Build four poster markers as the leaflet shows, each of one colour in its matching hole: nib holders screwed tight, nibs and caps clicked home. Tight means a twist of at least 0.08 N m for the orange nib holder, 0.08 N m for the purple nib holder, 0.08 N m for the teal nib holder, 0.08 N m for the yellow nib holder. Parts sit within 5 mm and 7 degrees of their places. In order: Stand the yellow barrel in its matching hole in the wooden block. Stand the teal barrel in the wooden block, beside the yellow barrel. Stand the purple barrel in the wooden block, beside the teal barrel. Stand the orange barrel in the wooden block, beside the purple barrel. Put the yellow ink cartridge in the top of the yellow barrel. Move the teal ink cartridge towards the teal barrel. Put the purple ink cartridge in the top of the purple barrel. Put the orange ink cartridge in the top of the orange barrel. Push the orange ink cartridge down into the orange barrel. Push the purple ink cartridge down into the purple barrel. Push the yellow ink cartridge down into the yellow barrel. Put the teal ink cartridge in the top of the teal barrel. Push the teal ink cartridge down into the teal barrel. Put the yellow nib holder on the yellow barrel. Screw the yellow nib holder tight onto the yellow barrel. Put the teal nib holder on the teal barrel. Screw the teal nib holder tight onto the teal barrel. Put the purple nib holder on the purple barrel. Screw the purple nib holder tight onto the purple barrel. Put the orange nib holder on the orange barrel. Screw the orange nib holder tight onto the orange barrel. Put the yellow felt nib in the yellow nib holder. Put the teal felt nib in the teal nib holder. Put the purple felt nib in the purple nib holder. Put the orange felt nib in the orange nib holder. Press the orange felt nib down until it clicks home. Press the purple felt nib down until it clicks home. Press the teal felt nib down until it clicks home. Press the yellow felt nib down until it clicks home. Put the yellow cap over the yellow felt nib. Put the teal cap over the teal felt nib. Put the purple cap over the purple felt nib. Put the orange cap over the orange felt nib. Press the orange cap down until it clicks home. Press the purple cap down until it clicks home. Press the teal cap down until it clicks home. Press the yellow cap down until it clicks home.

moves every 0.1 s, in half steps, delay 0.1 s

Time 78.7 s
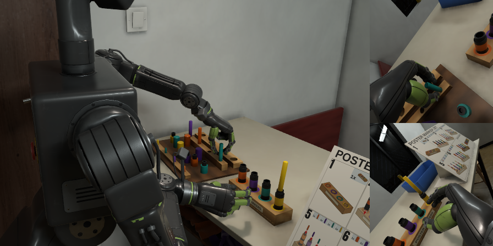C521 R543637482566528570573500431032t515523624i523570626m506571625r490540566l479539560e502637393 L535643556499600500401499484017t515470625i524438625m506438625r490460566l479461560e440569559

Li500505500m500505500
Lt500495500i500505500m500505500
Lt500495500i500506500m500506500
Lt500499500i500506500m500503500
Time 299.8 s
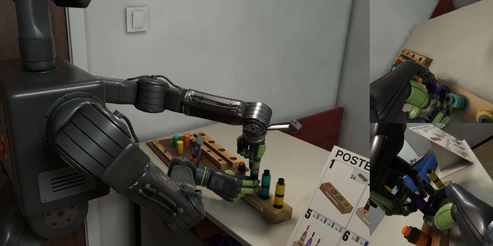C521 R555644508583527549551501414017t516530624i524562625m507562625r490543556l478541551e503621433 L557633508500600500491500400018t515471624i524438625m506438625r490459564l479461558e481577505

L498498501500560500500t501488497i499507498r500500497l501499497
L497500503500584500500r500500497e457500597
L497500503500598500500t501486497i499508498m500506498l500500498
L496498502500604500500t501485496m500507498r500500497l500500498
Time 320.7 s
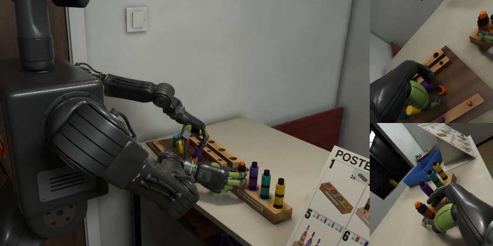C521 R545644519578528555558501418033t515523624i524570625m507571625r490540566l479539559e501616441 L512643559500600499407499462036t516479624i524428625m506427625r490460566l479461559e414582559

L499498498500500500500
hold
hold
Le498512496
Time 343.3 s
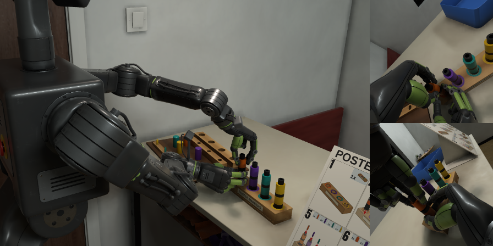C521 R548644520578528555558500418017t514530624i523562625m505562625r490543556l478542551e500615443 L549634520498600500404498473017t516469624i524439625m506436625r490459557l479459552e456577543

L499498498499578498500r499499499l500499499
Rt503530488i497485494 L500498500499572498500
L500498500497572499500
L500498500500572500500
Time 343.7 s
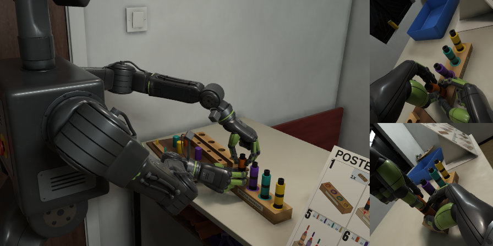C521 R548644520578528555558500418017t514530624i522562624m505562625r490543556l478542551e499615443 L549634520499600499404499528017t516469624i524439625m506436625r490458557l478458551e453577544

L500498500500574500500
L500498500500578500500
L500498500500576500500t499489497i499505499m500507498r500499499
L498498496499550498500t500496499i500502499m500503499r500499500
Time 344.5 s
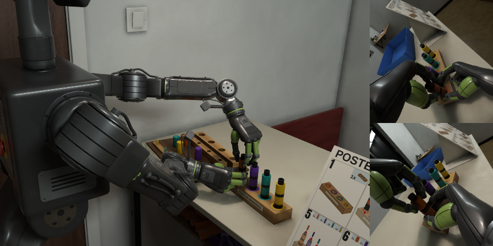C521 R548644520579528555558500418017t515530624i522562624m505562625r490543556l478542551e499615443 L549634520499600499435500576023t516472624i525436625m506433625r490458556l478458551e462580535

L498498501502432499500t500502500
L497496499502424499500t500501500i500498500r500501502l500501501
L498494496499426498500
L500498496497428499500i499499500
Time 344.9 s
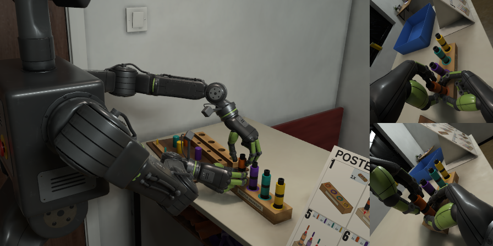C521 R548644520579528555557500418017t515530624i522562624m505562625r490543556l478542551e500615442 L549634521499600500406499534028t516475624i525432625m506430625r490459558l478459552e454577544

L500498496498428501500r500500502l501501502
L500498496500426500500t500501500i499499500r500500504l501501504
L500496496500424500500i500499500r500501504l500501503
L500498496500414500500r500502503
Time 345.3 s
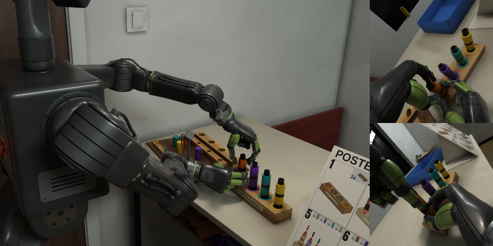C521 R548644520579528555558500418017t515530624i522562624m505562625r490543556l478542551e500615442 L549634520499600499402499481030t515475624i524431625m506430625r490460561l478460555e455574544

L500498496501402502500r500501503l500500502
Rt501530489i499486495 L502498495500398500500
L502498495500398500500i500499501
L501498497501398502500r500499502l501500502e567506419
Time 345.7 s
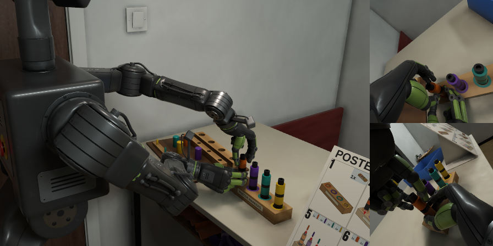C521 R548644520578528555558500418017t514530625i522562624m505562625r490543556l478542551e500615442 L549634520500600499440499420030t515476624i524431625m506430625r490461564l478460557e465576534

L499498498501398502500t500497500i500504500m500505500l501501503
L498498496501408502500t500496501i500506500
L498502494501418502500i500507500m500506500e550492406
L498500496501432502500t499496500i500506500m500506500
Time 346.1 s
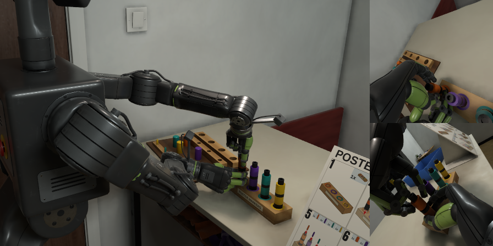C521 R548644520578528555558501418017t514530625i522562625m505562625r490543556l478542551e500615442 L550634520500600499504500400023t516472625i524435626m506434626r490460566l479461560e477576515

L499496498501460502500t499495500i500506500m500501500
Lt500499499
Lt501493498i499504499m499505498r500500499l500500499
Lt502488497i498505498m499509497r500500497l500500497
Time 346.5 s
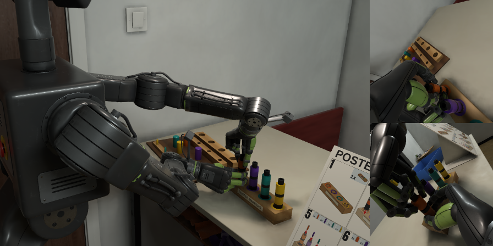C521 R548644520578528555558501418017t514530625i522562625m505562625r490543556l478542551e500616442 L550634520499600500522500402019t515471624i524439626m506435626r490460566l479461560e481575507

L497498499500508500500t502487497i498506498l501500497
L499498498499534498500i499506498m500508497r500500497
L499498498499560498500r500500497l501499497e469496577
L496498500500576500500t500488497
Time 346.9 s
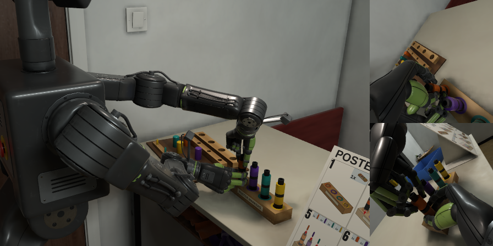C521 R548644520578528555558501418017t515530625i522562625m505562625r490543556l478542551e500615442 L550634520499600500498500400017t516470624i524439626m506437626r490460562l479461556e477575516

L497498497500590500500r500500497e448486590
L497498497498600501500r500500497l500500498
L497498497498602501500t499487496i499507498l500500498
L497498499497602499500t499485495m500508497r500499497l500500498e439494568
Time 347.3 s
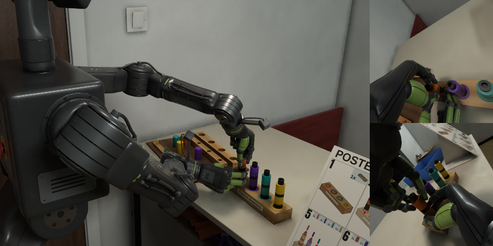C521 R548644520578528555558501418017t514530625i522562625m505562625r490543556l478542551e500616442 L549634520498600500434499425017t516470625i524440626m506437626r490460559l479460553e465573535

L497500499497604499500t499483495i498508497m500509497l500499498
Rt501530488m501485493 L497498499499600498500m500510496
L499498498499586498500t499483495i498508497r499499499e470488527
L499498498497576499500l500499499
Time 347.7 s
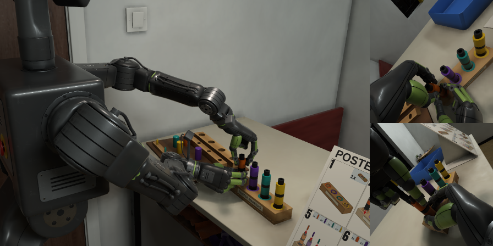C521 R547644520578528555558500418017t514530625i522562624m507562625r490543556l478542551e500615442 L549634520499600500401499487017t515470624i524440625m507437625r490459557l479459551e455571544

Rm499486493 L501498497497572499500t500485495i499506498m499508497r500498499
L500498500499570498500t500487496i499505498
L500498500500570500500t500488496m500507497
L499498498500572500500t500487496
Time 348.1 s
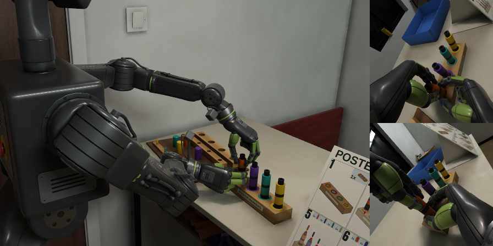C521 R548645520578528555558501418017t514530625i522562624m508562625r490543556l478542551e500616442 L549634520498600499408499538017t516470624i524440625m506437625r490457556l478458551e455575544

L499498498502576499500t499485496i499506498m500508497
L499498498502576499500t500486496m500507497
L499498498499556498500t500494499i500502499m500503499
L498496496499526498500t500501500i500499500m500499500
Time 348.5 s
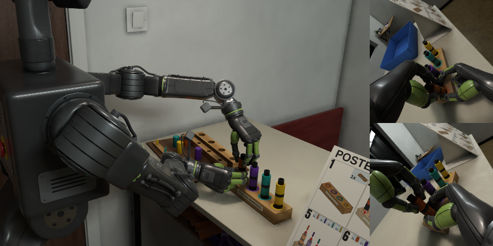C521 R548645520579528555557501418017t514530625i522562624m508562624r490543556l478542551e500616442 L549634520499600499437500578017t516470624i524440625m506437625r490457556l478458551e463579535

L497496497500502500500t500503500i500497500m500497500
L497496499501486502500t500505500i500495500m500495500
L498498501503462501500t499505500i500492500m500494500r500500503l500501503
L500498500502436499500t499504500m500496500r500501504
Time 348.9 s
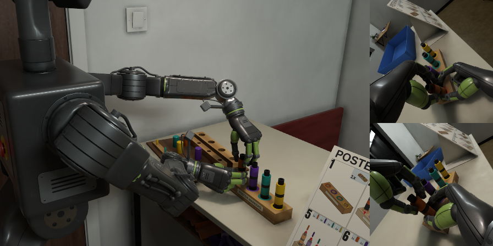C521 R548644520578528556558501418017t514530625i522562624m508562624r490543556l478542551e500616442 L549634521498600499429499571027t516475624i524434625m506432626r490457556l478459551e461579538

Rt502531487i499487495m498486494 L499498498500424500500t499501500r500502507l501502506
L499496498500426500500l500501503
L498496496500428500500t500499500r499500503
L498498494500428500500r500500502l500500502e494492507
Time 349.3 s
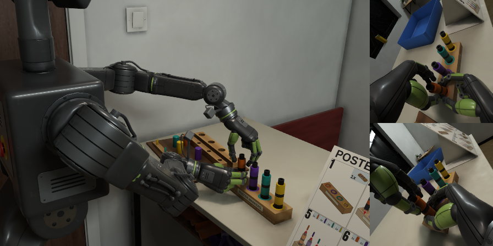C521 R548644520578528556558501418017t514530625i523562624m507563625r490543556l478542551e500616442 L549634521498600500403499524031t515477624i524431625m506430625r490459563l478460556e454575545

L500498496500424500500r500500502
L500498496500420500500
L500496496502412499500r500500502l500500502
L500498496502404499500r500501501
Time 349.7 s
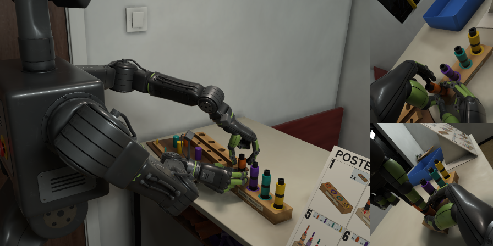C521 R548644520578528555558501418017t514530625i523562625m507563625r490543556l478542551e500616442 L549634520499600499406498466031t515476624i524431625m506430625r490459565l478461558e456575543

L502498495500398500500
L503498497500396500500l501500501
L501498497500396500500
L501498497501398502500t500496500i500503500m500504500
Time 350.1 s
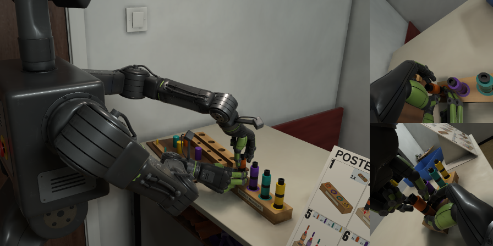C521 R548644520578528555558501418017t514530625i523562625m507563625r490543556l478542551e500616442 L550634520500600499455499411031t515476624i524431625m506430625r490460566l479461560e468577530

Rt503530487m499485493 L498500496501408502500t500495500i500504500m500505500e561500406
L498498496501418502500t500495500i500504500m500505500
L499496498501430502500t500495500i500504500m500506500
L496500495501458502500t500495500i500504500m500501500
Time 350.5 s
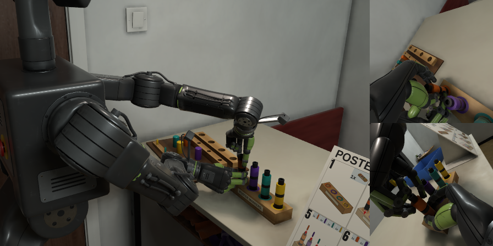C521 R548645520578528555558501418017t514530624i523562625m508563625r490543556l478542551e500615442 L550634520499600500515500401022t515471625i524435625m507434626r490460566l479461560e479577510

L497500497500484500500t500500499i500505500
L496500500500498500500t500501500i500505500
L497498499t500496499i499501500m500504499
Lt500493499m500504499l500500499
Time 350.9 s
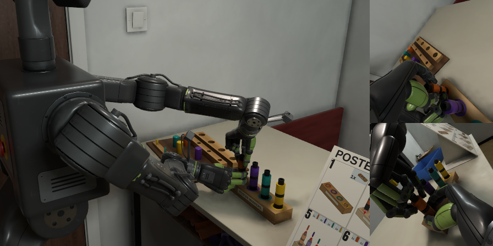C521 R548645520578528555558501418017t515530624i523562625m508563625r490543556l478542551e500615442 L550634520499600500522500402020t515471624i524439626m507434626r490460566l479461560e480577507

Lt500498500i500500499m500501500l500500499
Lt500502500i501499500m500498500l500500501
Lt500505500i501497500m500496500l500500501
Rt504530488 Lt500506500i500495500m500494500
Lt500504500
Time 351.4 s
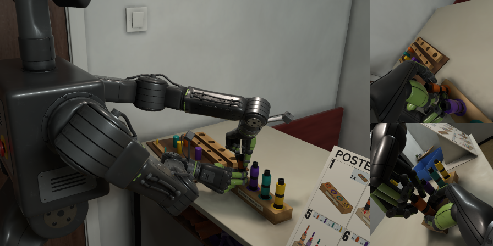C521 R548645520578528556558501418017t515530624i523562625m508563625r490543556l478542551e500615442 L550634520499600500521500402024t515473625i525436626m507431626r490460566l479461560e480577507

Lt500502500i500495500m500499500
Li500497500m500501499
Lm500502499
L495498498
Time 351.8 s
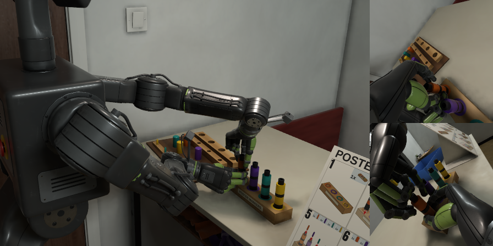C521 R548645520578528555558501418017t515530624i523562625m508562625r490543556l478542551e500615442 L550634520499600500521500402031t515476625i524430625m507429626r490460566l479461560e480577507

L492498497t500494500i499505500m500506500
L492498497
Li500505500m500506500
Lt500495500i500501500m500501500
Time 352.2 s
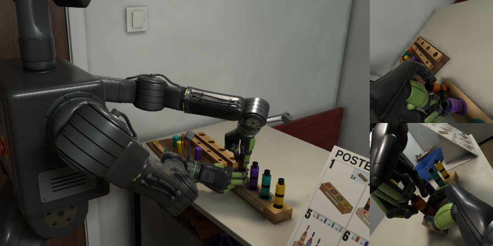C521 R548645520578528555558501418017t515530624i523562625m508562625r490543556l478542551e500615442 L549634520499600500521500402022t515471625i524434626m507434626r490460566l479461560e480577508

Lt500497499i500502499m500502499l500500499
Lt501491498i499505499m499505498r500499498l500500498
Lt501486495i499509497m499509496r500500497l501500497
Lt502484495m499509497r500500497
Lt501484495i499510498m500509497r500500497l501500497
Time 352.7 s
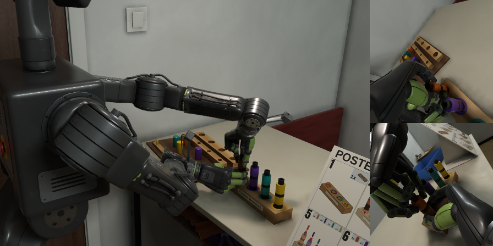C521 R548645520578528555558501418017t515530624i523562625m508562625r490543556l478542551e500615442 L549634520499600500521500402018t515469624i524435625m506436625r490460563l479461557e480577508

Li498509498r500500497
L497496499500506500500r500500497l500500498
L499498498500532500500r500500497l500500498
L497498499500562500500
